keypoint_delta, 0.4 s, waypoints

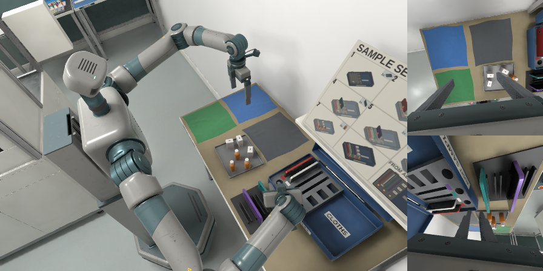R 126 956 470, -2 73 69, -100 0 -4, 24. L 33 809 893, 0 100 0, 40 0 -91, 128. Base. Camera 1078, -14 77 63, 98 18 0

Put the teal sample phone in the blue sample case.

R505500490447501503452500477 L500500500500500500500500500 B500500500
